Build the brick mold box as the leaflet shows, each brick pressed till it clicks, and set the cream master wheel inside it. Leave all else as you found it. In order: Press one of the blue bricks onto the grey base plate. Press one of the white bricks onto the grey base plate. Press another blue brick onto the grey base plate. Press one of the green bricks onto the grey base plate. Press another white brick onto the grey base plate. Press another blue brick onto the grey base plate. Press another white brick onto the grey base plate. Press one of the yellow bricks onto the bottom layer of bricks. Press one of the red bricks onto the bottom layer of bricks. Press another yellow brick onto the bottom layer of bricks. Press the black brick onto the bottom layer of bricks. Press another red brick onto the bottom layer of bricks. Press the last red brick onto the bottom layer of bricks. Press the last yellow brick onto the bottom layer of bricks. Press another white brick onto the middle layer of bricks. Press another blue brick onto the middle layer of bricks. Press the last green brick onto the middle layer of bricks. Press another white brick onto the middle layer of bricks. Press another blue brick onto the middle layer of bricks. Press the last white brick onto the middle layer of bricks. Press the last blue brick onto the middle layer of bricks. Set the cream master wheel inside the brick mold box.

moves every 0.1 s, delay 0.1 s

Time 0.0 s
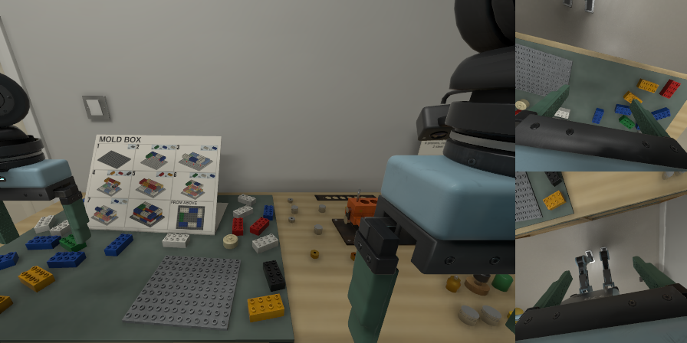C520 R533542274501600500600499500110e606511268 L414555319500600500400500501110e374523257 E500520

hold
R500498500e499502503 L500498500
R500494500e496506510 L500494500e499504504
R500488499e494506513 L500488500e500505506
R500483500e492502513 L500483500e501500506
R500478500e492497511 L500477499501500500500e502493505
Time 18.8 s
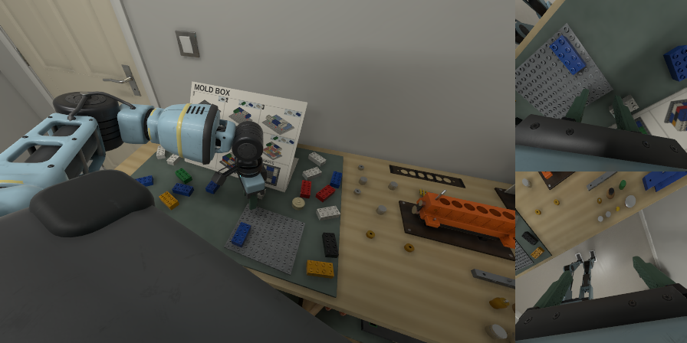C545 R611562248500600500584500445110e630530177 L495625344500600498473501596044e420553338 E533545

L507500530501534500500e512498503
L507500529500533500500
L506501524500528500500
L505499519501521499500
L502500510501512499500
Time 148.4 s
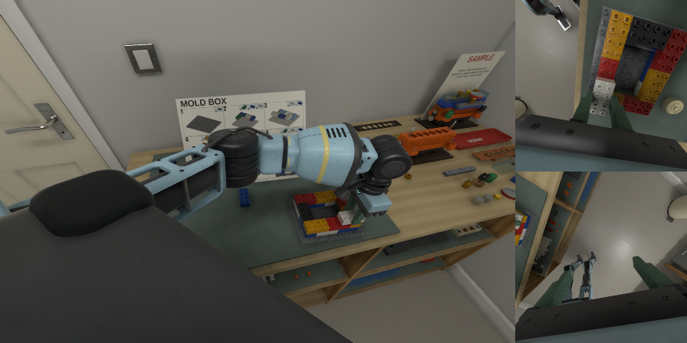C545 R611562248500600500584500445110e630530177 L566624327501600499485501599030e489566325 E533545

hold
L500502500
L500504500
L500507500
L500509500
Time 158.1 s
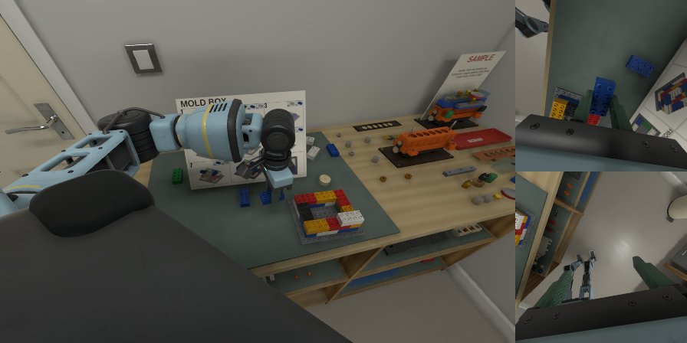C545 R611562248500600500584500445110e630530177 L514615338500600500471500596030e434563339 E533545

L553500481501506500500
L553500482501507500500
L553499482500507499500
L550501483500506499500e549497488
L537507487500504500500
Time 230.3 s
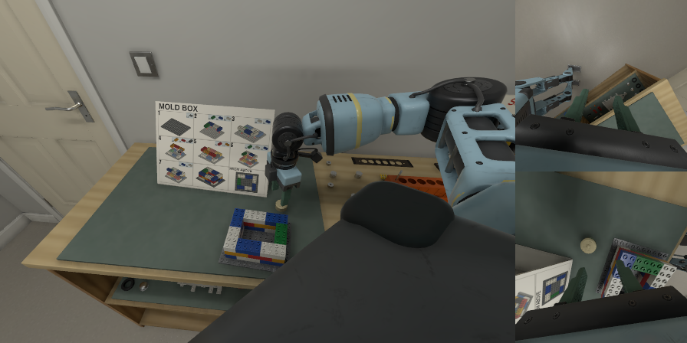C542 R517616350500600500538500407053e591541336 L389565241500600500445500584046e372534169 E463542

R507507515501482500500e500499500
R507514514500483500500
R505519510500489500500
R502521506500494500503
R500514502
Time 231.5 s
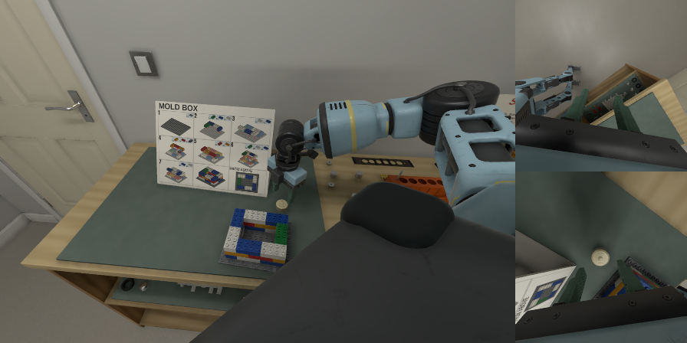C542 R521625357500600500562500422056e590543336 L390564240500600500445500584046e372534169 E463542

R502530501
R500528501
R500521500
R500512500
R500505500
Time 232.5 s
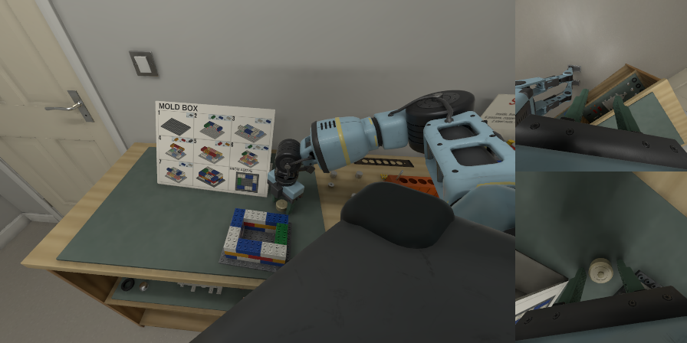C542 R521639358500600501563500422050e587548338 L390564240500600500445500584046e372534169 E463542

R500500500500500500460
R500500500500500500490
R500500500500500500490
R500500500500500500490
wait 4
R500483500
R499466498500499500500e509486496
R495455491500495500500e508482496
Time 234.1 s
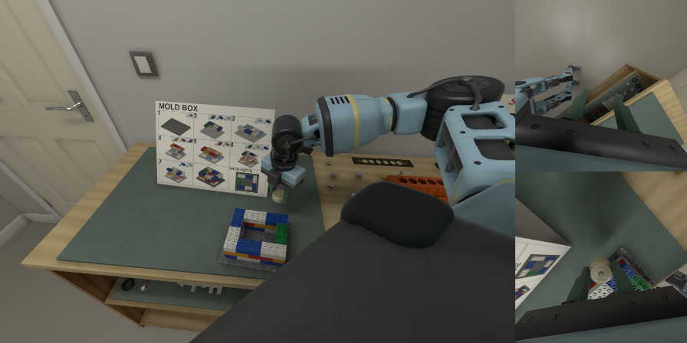C542 R517618350500600500575501434038e589541336 L390564240500600500445500584046e372534169 E463542

R481498470499481500500
R482499471499480500500e481494506
R482500471500480500500
R482501472500481500500
R486507477499486500500
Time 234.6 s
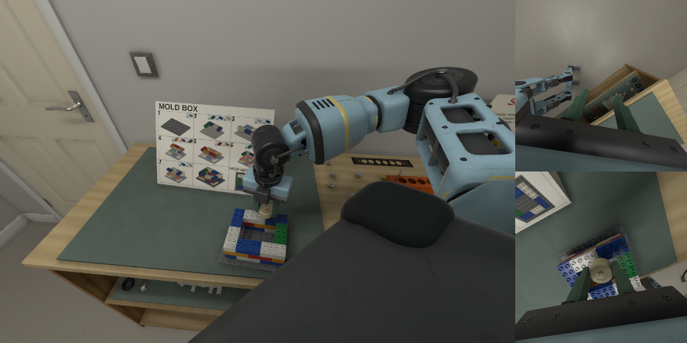C542 R505616333500600500595500469038e579539340 L389565241500600501445499584046e372534169 E463542

R490510484499490501500
R495508492
R498503498500498500500
hold
hold
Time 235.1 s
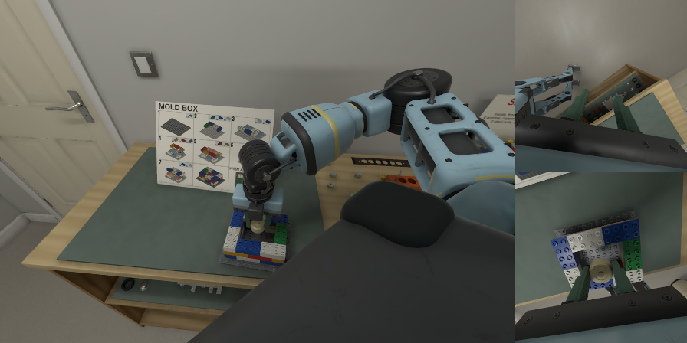C542 R501619326500600499599500484038e573540342 L389565241500600500445500584046e372534169 E463542

R501512501500501500500
R501524502
R501530502e492511502
R500529501
R500524500
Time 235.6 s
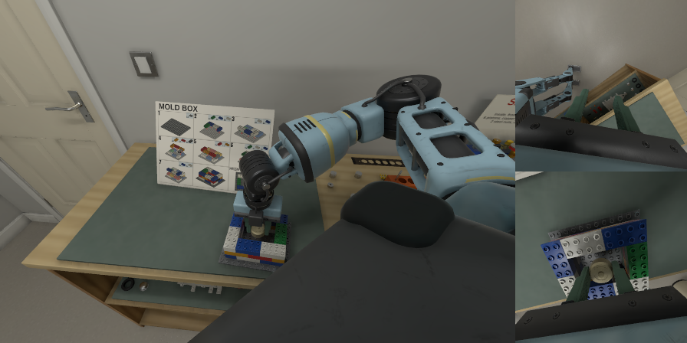C542 R501628326500600499599500484038e571543343 L389565241500600500445500584046e372534169 E463542

R500518500
R500512500
R500509500
R499505500
hold
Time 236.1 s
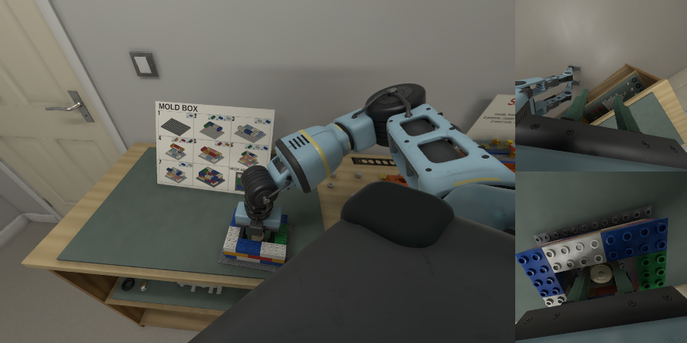C542 R501637326500600499599500484038e569547343 L389565241500600500445500584046e372534169 E463542

hold
R500501500500500500512
hold
hold
hold
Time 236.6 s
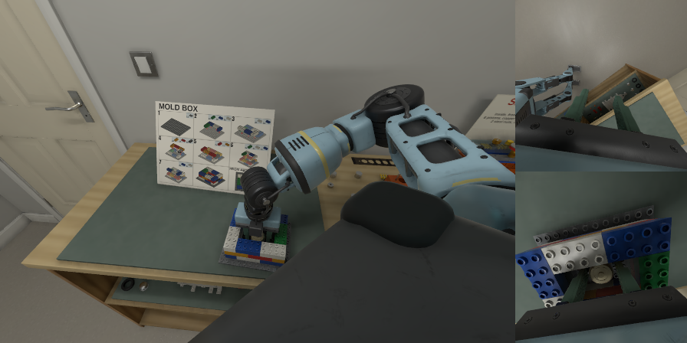C542 R501637326500600500599500484050e568548343 L389565241500600500445500584046e372534169 E463542

hold
hold
R501487500
R501473500
R500464500
R501462498e508480498
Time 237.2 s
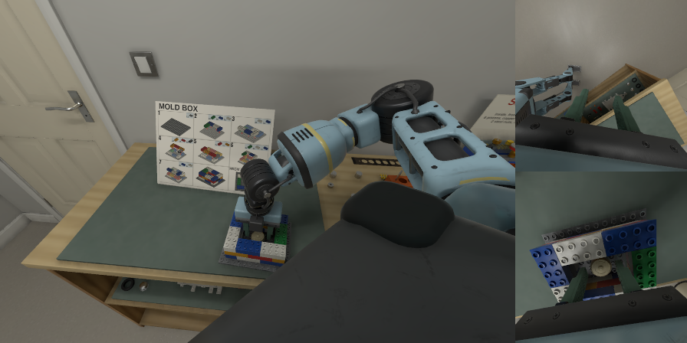C542 R501630326500600500599500484050e570545343 L389565241500600500445500584046e372534169 E463542

R504462496
R509463493
R517466486
R524471480
R524478481
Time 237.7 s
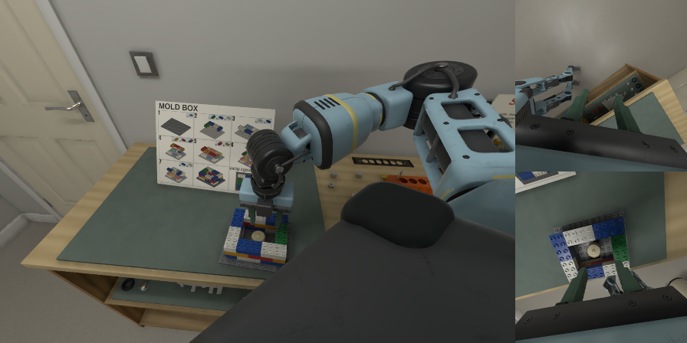C542 R507610322500600500599500484050e578536340 L390564240500600500445500584046e372534169 E463542

R518484486
R509492493
R503497498
hold
hold
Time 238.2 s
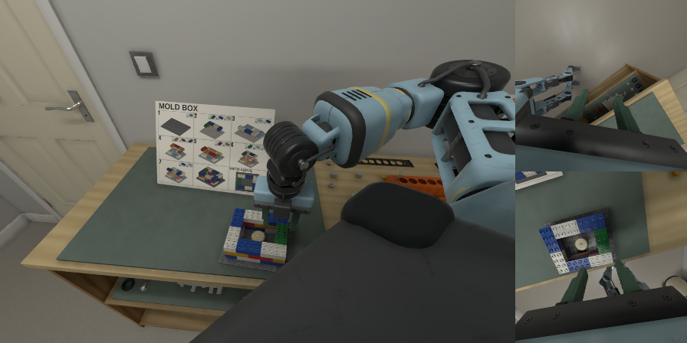C542 R513604317500600500599500484050e587535337 L390564240500600500445500584046e372534169 E463542

hold
hold
hold
hold
hold
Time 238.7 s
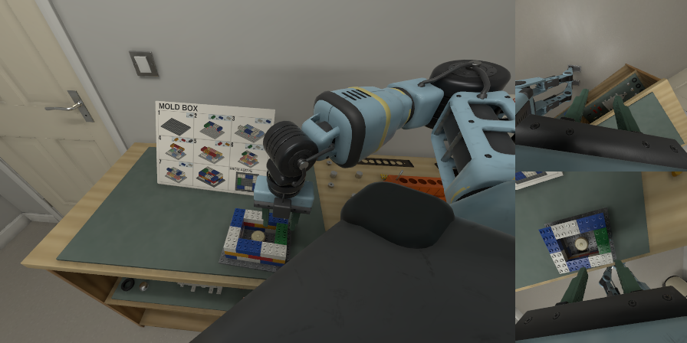C542 R513604317500600500599500484050e587535337 L390564240500600500445500584046e372534169 E463542

hold
hold
hold
hold
hold
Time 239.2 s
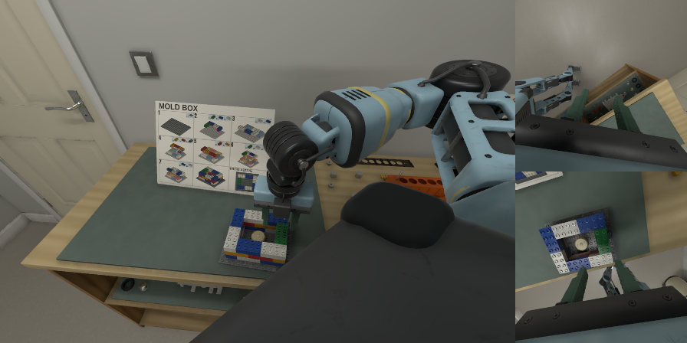C542 R513604317500600500599500484050e587535337 L390564240500600500445500584046e372534169 E463542

done
